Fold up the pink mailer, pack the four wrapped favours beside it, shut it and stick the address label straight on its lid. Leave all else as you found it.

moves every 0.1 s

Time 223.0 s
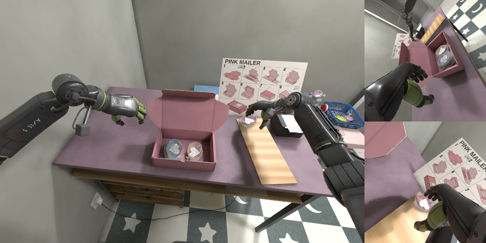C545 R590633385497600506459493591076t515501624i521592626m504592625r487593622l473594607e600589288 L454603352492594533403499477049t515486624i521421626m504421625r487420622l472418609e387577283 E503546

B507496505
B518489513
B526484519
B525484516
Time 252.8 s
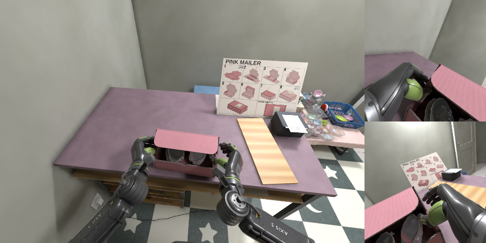C545 R536624335463548579582478552036t515521624i521572625m504572625r487572622l473574609e597620245 L476627347552548570570522432003t517464624i521445626m504448625r488453621l472450609e421627241 E503546

R524500486i500499500 L501502501t498494498i499509497
R526497491e523485489
R527495493e524482491
R526495494e522483491
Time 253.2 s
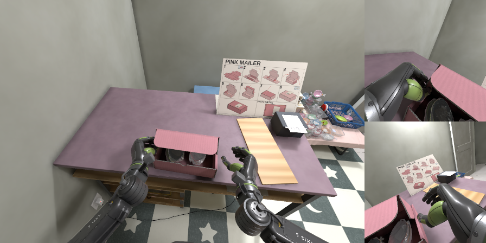C545 R547622330462548579582478552036t515521624i521572625m504572625r487572622l473575609e607613239 L475627347552548570570522432002t517464624i521445626m504448625r488453621l472450609e421627241 E503546

R517497497
hold
hold
hold
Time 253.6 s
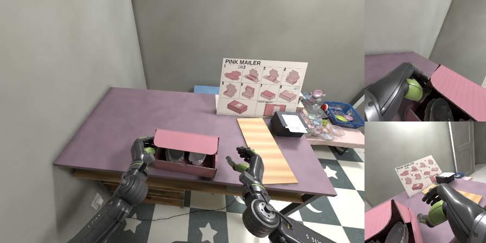C545 R550621330462548579582478552036t515521624i521572625m504572625r487572622l473575609e611610238 L475627347552548570570522432002t517464624i521445626m504448625r488453621l472450609e421627241 E503546

R516490521494493497500t500494500i500506500m500506500r500507500l500506500
R530478539488486494500t500482500i500518500m500518500r500515500l500514500
R529472542486483493500t500475500i500525500m500522501r500524500l500520497e537445531
R516475533485483493500m500519500
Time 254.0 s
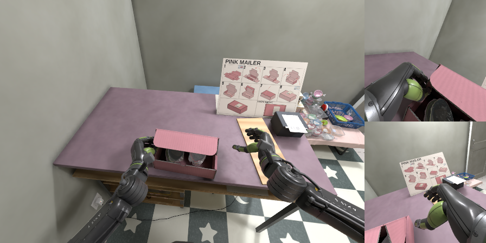C545 R558612343453563562569482570076t515501625i521593626m504592626r487592622l473592608e622595246 L475627347552548570571522432002t517464624i521445626m504448625r488453621l472450609e420627241 E503546

R496479521484482493500r500512499
R479484510483480493500l500503499
R468487503483479492500i500501500l500502499
R464488500483479492500l499502499 Lt497494498
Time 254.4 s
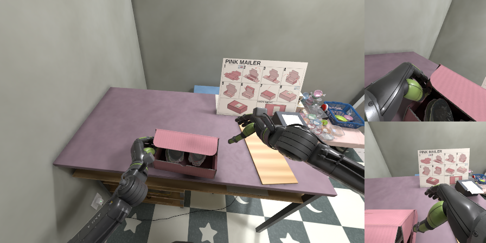C545 R548605345447580529543496590088t515495624i521598625m504598625r487599621l473597606e624585261 L475627347552548570570522432002t517464624i521445626m504448625r488453621l472450609e420627241 E503546

R462489499482479492500l499502499
R462490500482479492500l500501500
R461490500483479492500
R461490500483479492500l500501500
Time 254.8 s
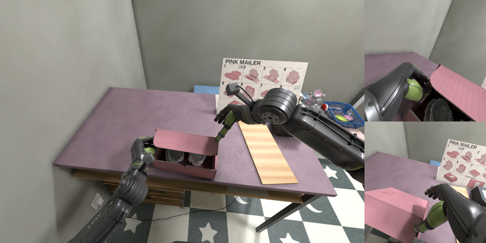C545 R531600343454588491514517597088t515495624i521598625m504598625r487599621l472599605e613582281 L475627347552548570571522432002t516464624i521445626m504448625r488453621l472450609e421627241 E503546

R461491500483479492500e459481548
R461495501484481492500
R460506503488485494500
R462516505492490496500
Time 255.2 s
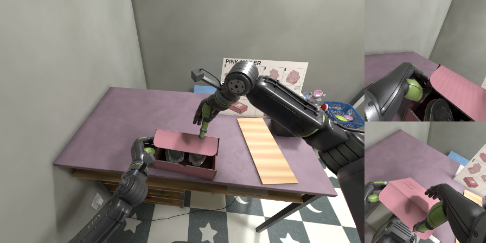C545 R514600342470587462492538592088t515495624i521598625m504598625r487599621l472599605e595576298 L475627347552548570571521432002t516465624i521445626m504448625r488453621l472450609e421627241 E503546

R477514505496495498500
hold
hold
hold
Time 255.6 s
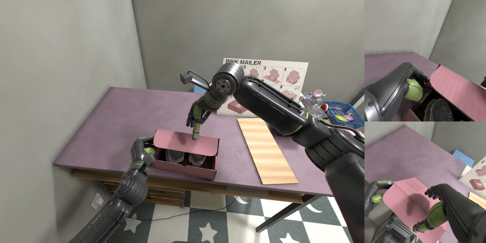C545 R510602343472587459490540591088t515495624i521598625m504598625r487599621l472599605e589576301 L476627347552548570571522432002t516464624i521445626m504448625r488453621l472450609e421627241 E503546

R502510499502503500500t500501500r500498500l500499501
R502518496504505500500t500509501i500496501m500498500
R502522494504506500500t500501500i500499500m501500500
R503520495504505500500t500511501i500494501m500496500
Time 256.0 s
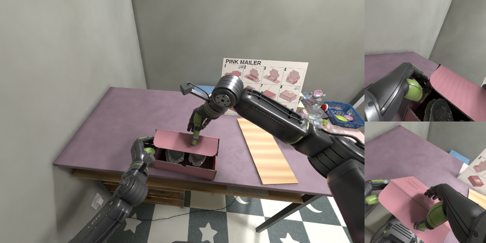C545 R511608341469589466497535594083t515500625i521596626m504597625r487597621l472597606e592580299 L476627347552548570570522432002t516464624i521445626m504448625r488453621l472450609e421627241 E503546

R502513497503503500500t500497499i500500499m500499500
hold
Rt499494499
Rt500498500
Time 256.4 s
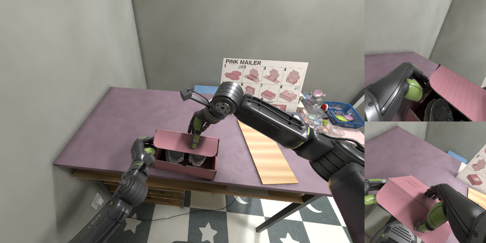C545 R511610340469590469499532595085t515497624i521596625m504597625r487597621l472597606e593582298 L476627347552548570570522432002t516465624i521445626m504448625r488453621l472450609e421627241 E503546

hold
Lt498495499i500506498
L501501502t499498500i500502500
L501499503t500501500i500499500m500499500r500499500l500499500
L501498504t500503500i500497500m500496500r500496500l500496500
L500497505t500505499i500495499m500494500r500494500l499495500
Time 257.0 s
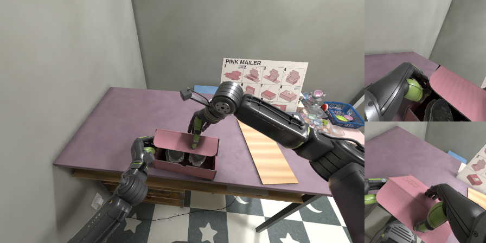C545 R511610340469590469499532595085t515497624i521596625m504597625r487597621l472597606e593581298 L476626347553548570570521432006t515467624i521444626m504447625r488452621l473449609e421627241 E503546

Rm500499501 L499497505t500516500i500485499m500487500r500477501l499479500
Rm500498501 L498498503t500516500i500485500m500486501r500479501
L498501495t500510500m500487501r500485500
L496503486t500499500i500496500r500494500l501493499
